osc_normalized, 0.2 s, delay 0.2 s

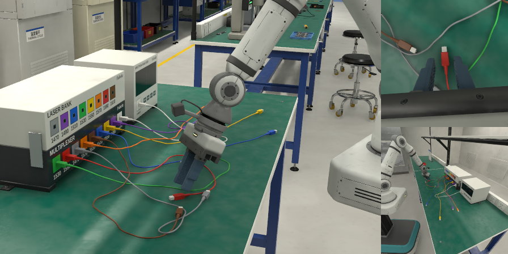R 362 503 39, 19 39 -90, 90 -43 1, 28. Base. Camera -304 1319 521, 59 -74 -32, -78 -63 3

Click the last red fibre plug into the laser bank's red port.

[0.002, -0.001, -0.039, 0.000, 0.000, 0.000, 0.48, 0.000, 0.000, 0.000]
